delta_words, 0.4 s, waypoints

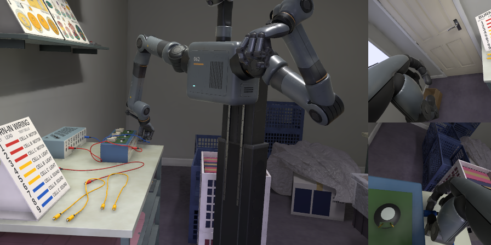R -216 458 2121, -19 98 -3, 47 12 88, 0, tips 15 37 107, 25 55 109, 6 45 63, -14 43 56. L 188 8 1060, -17 98 -11, 80 20 56, 10, tips 18 -28 107, 26 -65 109, 6 -44 75, -13 -40 67. Base. Camera 1307, 1 16 99, 100 -4 0

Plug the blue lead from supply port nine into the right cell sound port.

R left 12 near 1 cw 2t506514493i499484489m500500500r500500500 L right 0 open 1t500500499i500499500m500500500r500499500 B500500500
